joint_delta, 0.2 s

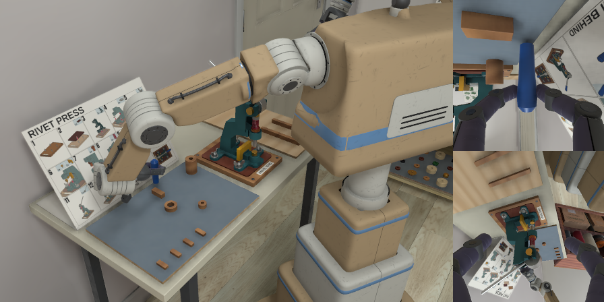R joints 115 22 -96 104 -59 27 -4, 356 -35 322, -6 45 -89, -99 -13 0, 89, tips 0 -53 146, 0 53 146. L joints 29 78 -100 62 46 49 -9, 333 507 78, 62 -62 -47, 70 71 0, 17, tips 0 15 144, 0 -18 146. Torso joints 561. Base. Camera -731 731 853, 76 -33 -56, -40 -92 0

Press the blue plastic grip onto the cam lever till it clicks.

R500500500500500500500501i500500500 L638570459624329455436486t500472484i500544472 B500500500
